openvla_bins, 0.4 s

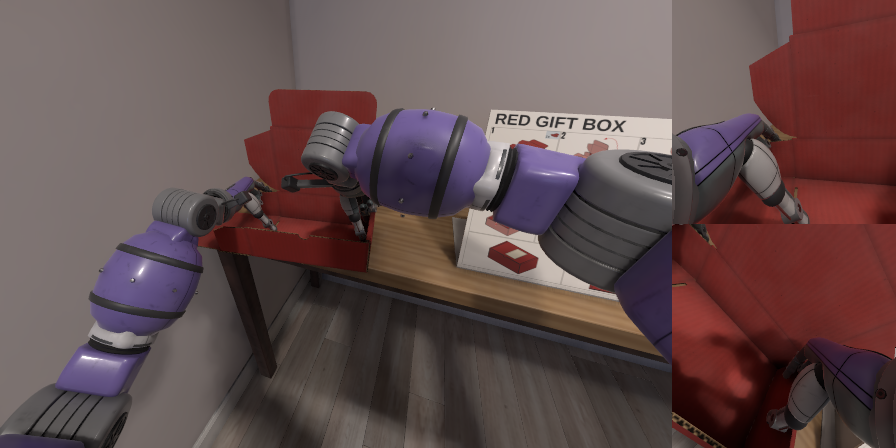R 58 2 514, 29 81 50, 19 -56 81, 33, tips 16 13 124, 15 80 125, 6 43 74, -10 40 66. L -159 -39 597, 45 37 81, 24 82 -51, 70, tips 14 12 123, 15 -102 125, 6 -44 74, -10 -40 66. Base. Head 6 34. Camera 349, 0 -83 -56

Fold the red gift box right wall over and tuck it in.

168 122 137 127 97 108 88 128 128 128 128 128 128 128 128 128 128 128 128 157 139 111 129 98 107 191 128 128 128 129 127 128 128 128 128 128 128 128 128 128 128 128 128
